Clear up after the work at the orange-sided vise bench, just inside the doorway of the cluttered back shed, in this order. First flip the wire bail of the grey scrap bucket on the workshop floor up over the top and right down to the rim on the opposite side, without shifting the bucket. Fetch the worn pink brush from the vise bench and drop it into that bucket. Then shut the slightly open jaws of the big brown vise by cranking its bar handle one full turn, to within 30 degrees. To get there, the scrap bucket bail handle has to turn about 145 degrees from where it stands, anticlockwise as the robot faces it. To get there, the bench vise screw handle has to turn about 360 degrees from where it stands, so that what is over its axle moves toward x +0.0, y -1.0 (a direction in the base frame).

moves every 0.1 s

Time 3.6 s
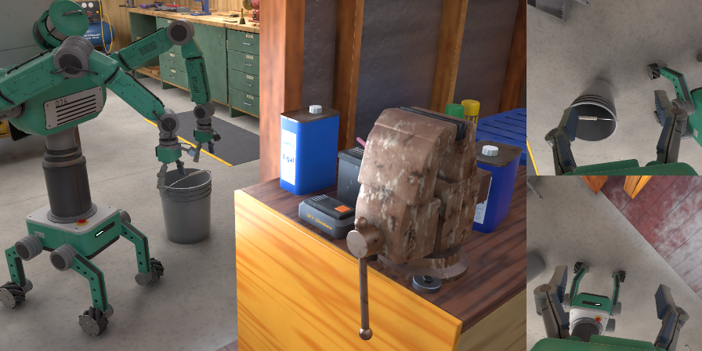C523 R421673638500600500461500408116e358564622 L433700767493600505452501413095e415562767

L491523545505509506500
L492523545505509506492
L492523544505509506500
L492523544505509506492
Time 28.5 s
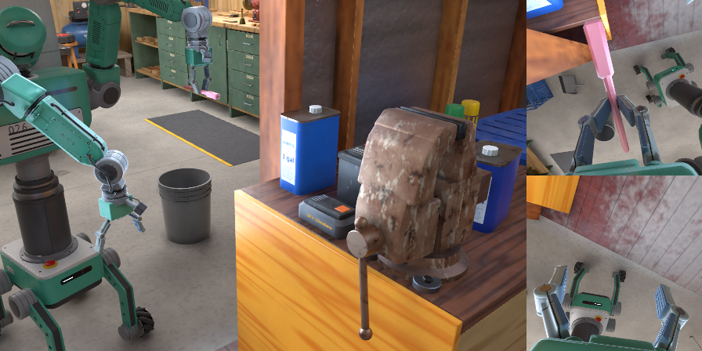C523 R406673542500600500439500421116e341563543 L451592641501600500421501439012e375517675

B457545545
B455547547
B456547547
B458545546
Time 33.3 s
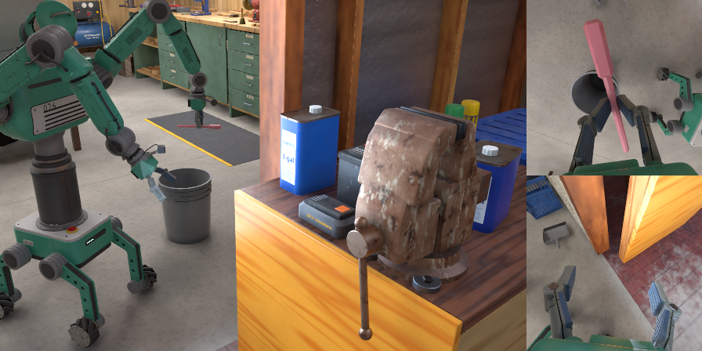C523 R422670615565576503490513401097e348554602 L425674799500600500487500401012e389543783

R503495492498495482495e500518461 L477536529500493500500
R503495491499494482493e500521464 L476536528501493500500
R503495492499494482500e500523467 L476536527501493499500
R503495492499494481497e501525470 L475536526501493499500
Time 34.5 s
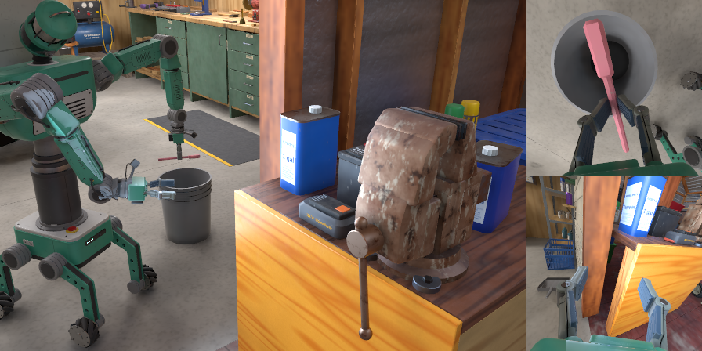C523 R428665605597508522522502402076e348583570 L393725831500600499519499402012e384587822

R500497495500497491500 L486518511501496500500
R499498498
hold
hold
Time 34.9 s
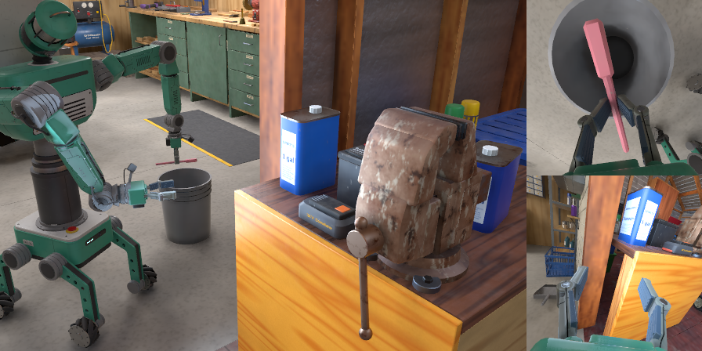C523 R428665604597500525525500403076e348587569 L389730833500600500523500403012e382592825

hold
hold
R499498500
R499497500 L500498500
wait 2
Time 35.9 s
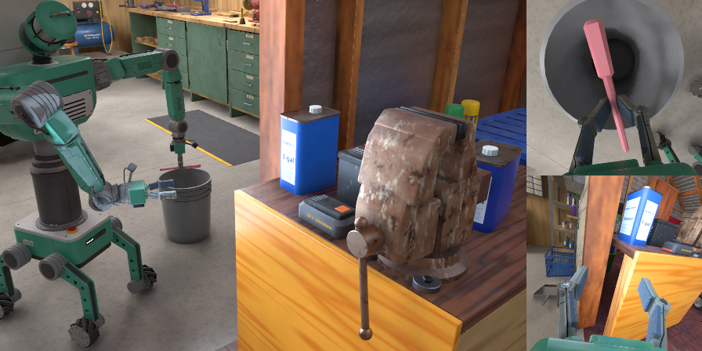C523 R428665604597501525525500403076e348587569 L394740834499600500522500403012e385602824

L512529503
L508530501
L504531501
L502533500
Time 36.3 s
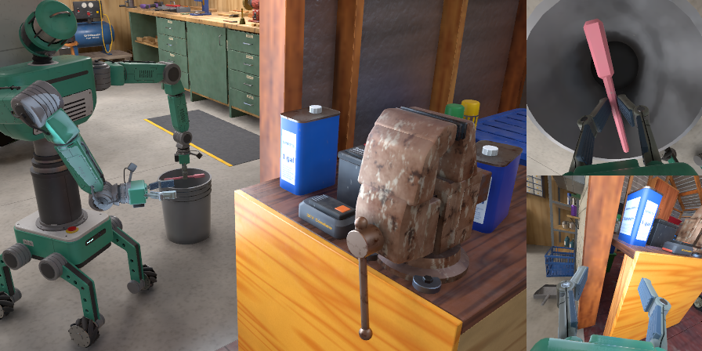C523 R428665604597501525525500403076e348587569 L398754836499600500523500403012e386617822

L500535500e499540490
L499537500e499544487
L499538499
L498536499
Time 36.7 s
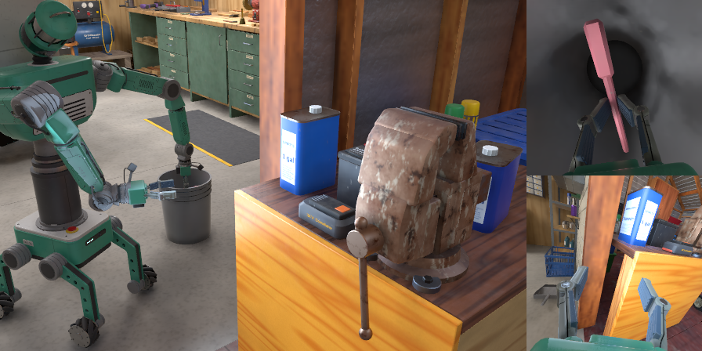C523 R428665604597501525525500403076e348587569 L399771836499600500522500403012e386635817

L498530499
L499522500500500499534
L499510500
hold
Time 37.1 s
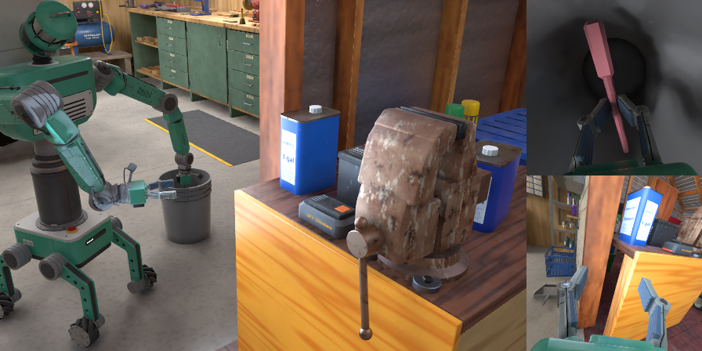C523 R428665604597500525525500403076e348587569 L398782836500600500523500403018e382647813

hold
hold
hold
hold
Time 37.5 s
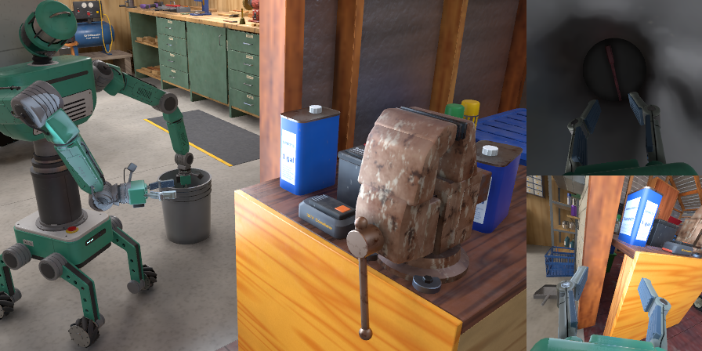C523 R428665604597500525525500403076e348587569 L398782836500600500523500403046e382647813

hold
L501475500500500500517
L501453500500500500535
L500447501
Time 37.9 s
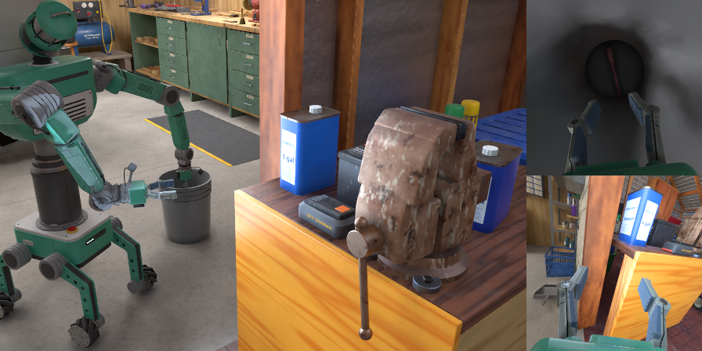C523 R428665604597500525525500403076e348587569 L399772836500600500523500403046e385636817

L498454499
L499457500500500501540e502459511
L499460500500500500540e501462508
L499462500500500500517e503466504
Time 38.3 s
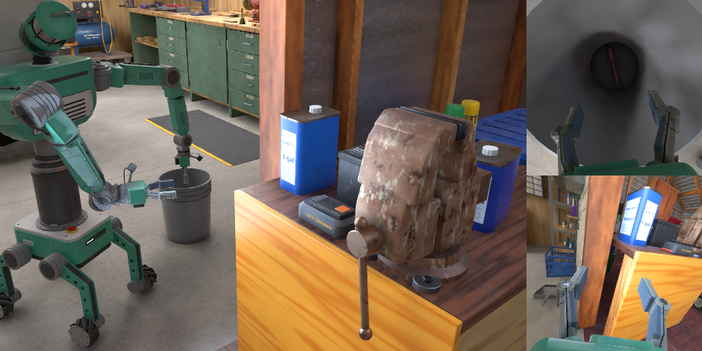C523 R428665604597500525525500403076e348587569 L398755835500600500522500403097e386617822

L500463500500500501519e504467501
Re501501501 L500462500e503466499
Re501500501 L500461500e503465497
L499464500e504468495
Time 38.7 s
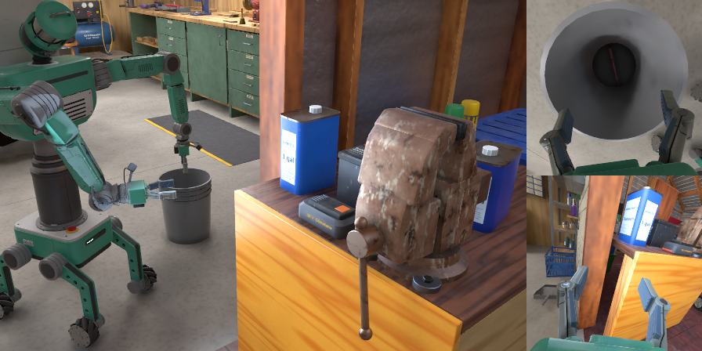C523 R428665604597500525525500403076e348587569 L398739835500600500522500403116e386602823

L499477501500500500500
L499490501
hold
hold
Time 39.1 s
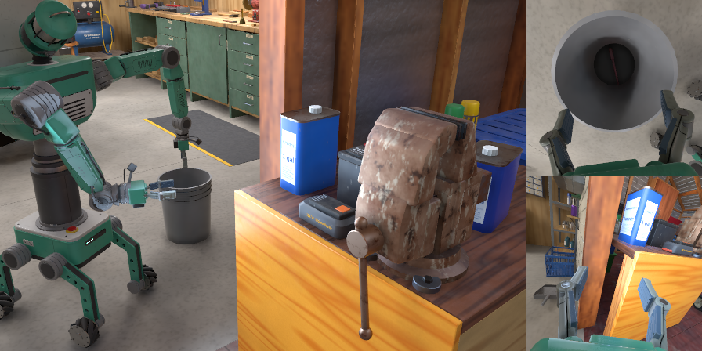C523 R428665604597500525525500403076e348587569 L398734836500600500523500403116e387597822

hold
B502498501
B505494501
R499499499 B509488502
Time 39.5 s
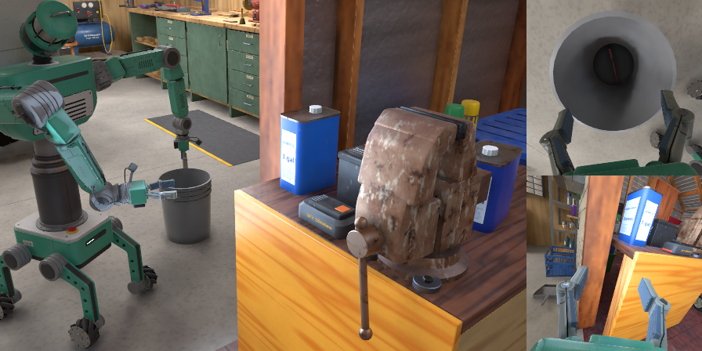C523 R429664603597501525525500403076e349587568 L399735834500600500523500403116e387596821

B512483503
B516479504
B519475505
B522471506
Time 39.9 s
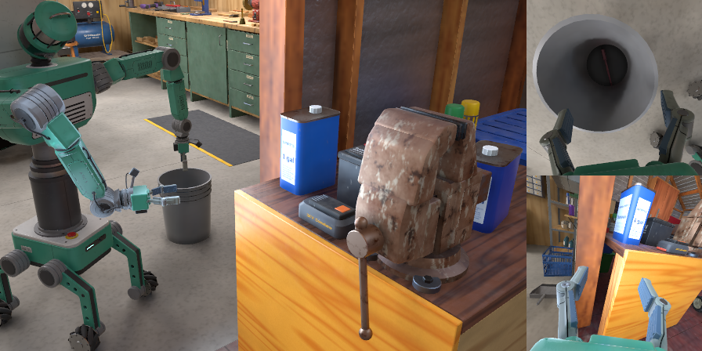C523 R433665593597500526526500403076e353587558 L400734824500600500524500403116e388596812

B525467506
B528463507
B530459508
B533456509
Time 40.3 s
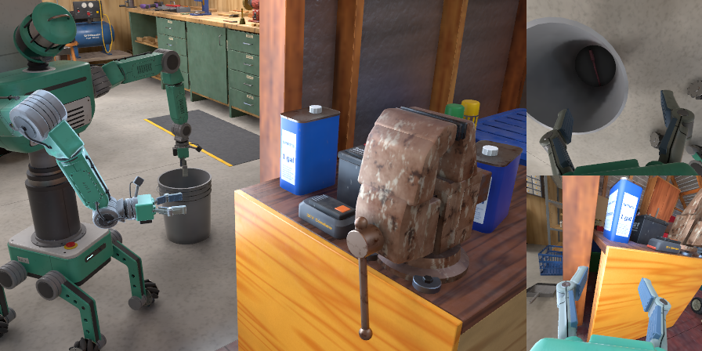C523 R440665576596500528528500404076e361587540 L402734806500600500526500403116e391596795

B536453509
B538450509
B539448510
B541446511
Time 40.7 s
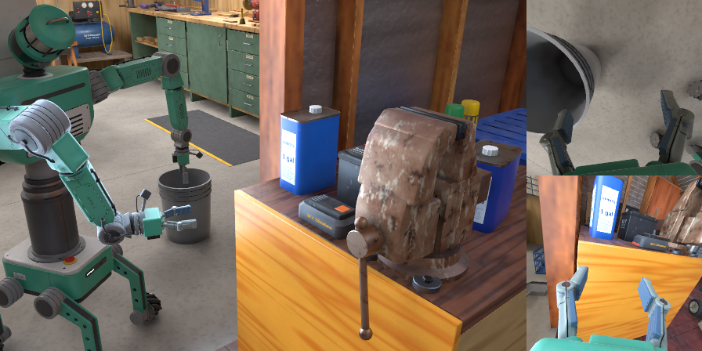C523 R450665554595500531531500405076e372587517 L406734783500600500529500404116e395596772

B543444511
B544442511
B545441511
B545440512
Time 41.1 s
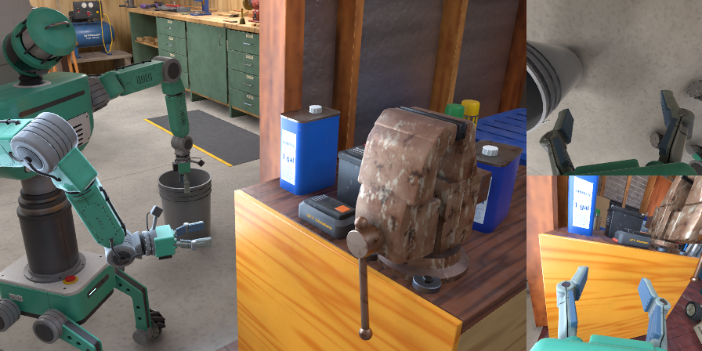C523 R463665529594500534534500406076e386587490 L411734757500600500532500405116e400596745

B546440512
B546440512
B545440511
B544441511
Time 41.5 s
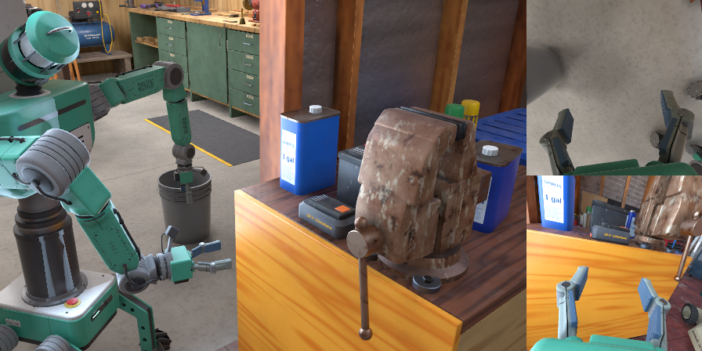C523 R477665504593500537537500407076e401587462 L417734729500600500535500406116e406596718

B544442511
B544443511
B542444511
B540447510
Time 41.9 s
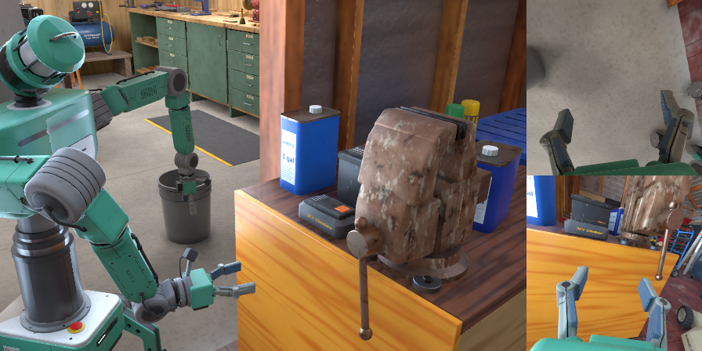C523 R491665481591500541541501409076e417587436 L424734704500600500538500408116e413596692

B538450510
B537452509
B534455509
B531458508
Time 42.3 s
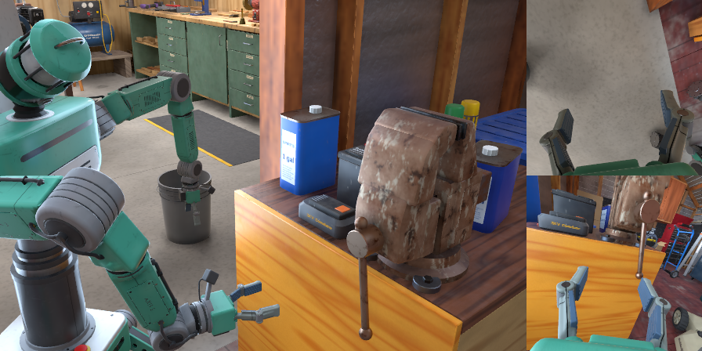C523 R503665462590500543543501410076e431587415 L430734683500600500541500409116e420597670

B529462507
B526465507
B523469506
B520473505
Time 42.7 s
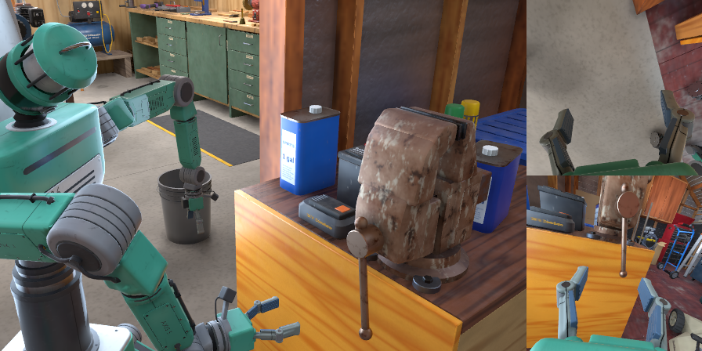C523 R512665448589500545545500411076e441587399 L435734668500600500543500410116e425597654

B517478504
B513483503
B510487503
B506491502
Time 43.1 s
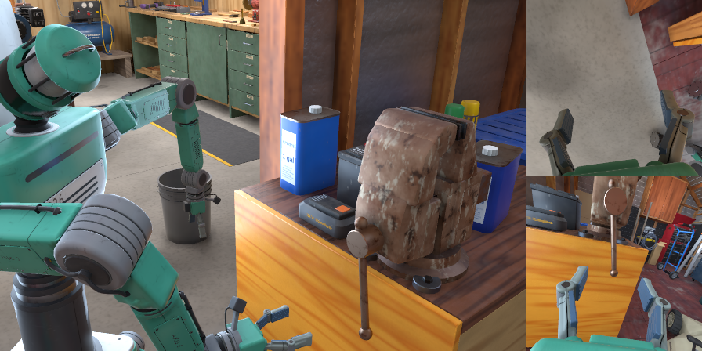C523 R517665442589500546546500411076e447586391 L437734661500600500544500410116e428597646

hold
hold
hold
hold
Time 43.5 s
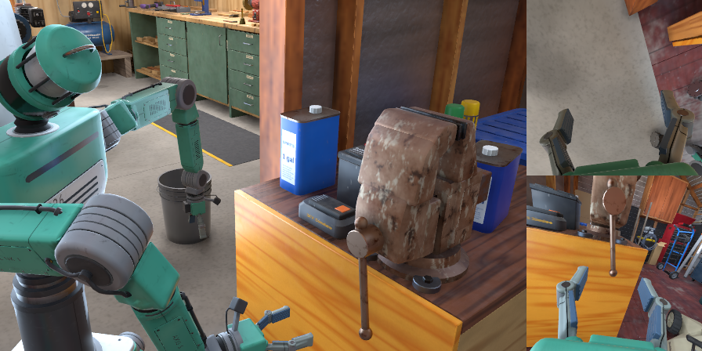C523 R517665442589500546546500411076e447586390 L437734661500600500544500410116e429597645

hold
hold
R521492499500500500460
R543485499500500500460
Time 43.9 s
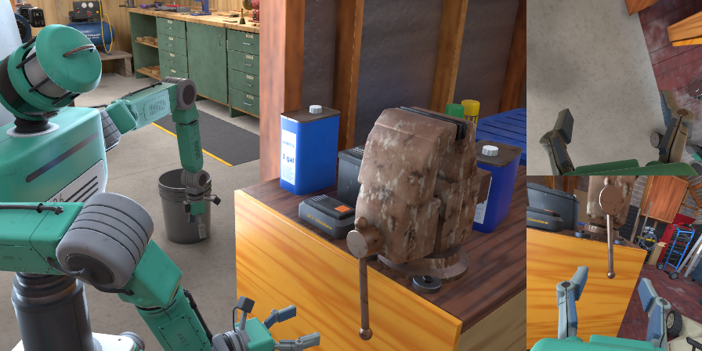C523 R523663442589500546546500411076e448586391 L437734661500600500544500410116e429597645

R553481500500500500460
R553482500
R553482500500501500460
R552482501500501500463
